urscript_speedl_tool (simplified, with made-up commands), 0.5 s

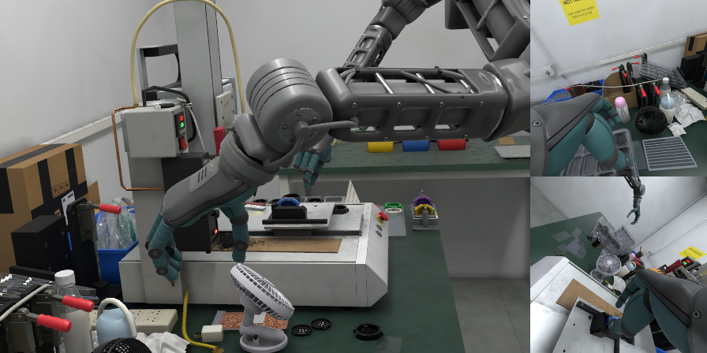R 79 379 1461, -32 95 -4, -39 -17 -90, 11, tips 15 28 124, 16 65 125, 7 43 75, -10 40 66. L -89 261 699, -1 94 33, 100 0 2, 60, tips 15 -9 125, 21 -84 125, 5 -84 125, -13 -85 122. Base. Camera 629, -2 24 97, 100 7 0

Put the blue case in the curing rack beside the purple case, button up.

right: speedl(in_tool([-0.082, 0.036, 0.048, 0.05, 0.08, -0.45]), a=5)
right: rq_move(224)
right: set_thumb([0.000, 0.000, 0.000])
right: set_index([0.000, 0.000, 0.000])
right: set_middle([0.000, 0.000, 0.000])
right: set_ring([0.000, 0.000, 0.000])
left: speedl(in_tool([0.000, 0.000, 0.000, 0.00, 0.00, 0.00]), a=5)
left: rq_move(96)
left: set_thumb([0.000, 0.000, 0.000])
left: set_index([0.000, 0.000, 0.000])
left: set_middle([0.000, 0.000, 0.000])
left: set_ring([0.000, 0.000, 0.000])
set_base([0.000, 0.000, 0.000])
